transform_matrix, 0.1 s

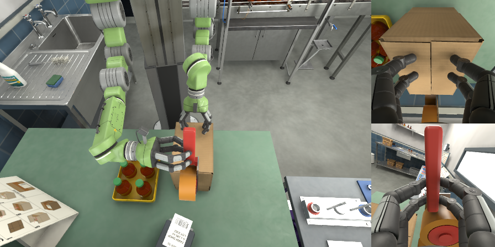R 693 38 389, 22 98 0, 91 -20 37, 15, tips 18 -15 146, 18 16 147, -18 14 146, -18 -17 146. L 516 90 252, 33 -8 -94, 22 97 -1, 56, tips 18 36 146, 18 -36 146, -18 -35 147, -18 36 147. Base. Camera 942 25 897, -58 4 -82, 13 99 -5
right matrix: -0.360 0.907 0.218 0.693 0.082 -0.203 0.976 0.038 0.929 0.369 -0.001 0.389; gripper: 0.015; thumb: 0.018 -0.015 0.146; index: 0.018 0.016 0.147; middle: -0.018 0.014 0.146; ring: -0.018 -0.017 0.146
left matrix: -0.917 0.223 0.332 0.516 0.206 0.975 -0.085 0.090 -0.342 -0.009 -0.939 0.252; gripper: 0.056; thumb: 0.018 0.036 0.146; index: 0.018 -0.036 0.146; middle: -0.018 -0.035 0.147; ring: -0.018 0.036 0.147
base: 0.000 0.000 0.000

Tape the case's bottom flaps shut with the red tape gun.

right matrix: -0.362 0.904 0.226 0.695 0.085 -0.209 0.974 0.040 0.928 0.372 -0.001 0.390; gripper: 0.000; thumb: 0.018 0.018 0.127; index: 0.018 -0.030 0.115; middle: -0.018 -0.028 0.116; ring: -0.018 0.028 0.115
left matrix: -0.916 0.225 0.332 0.515 0.211 0.974 -0.078 0.090 -0.341 -0.002 -0.940 0.243; gripper: 0.041; thumb: 0.018 0.034 0.146; index: 0.018 -0.032 0.147; middle: -0.018 -0.036 0.147
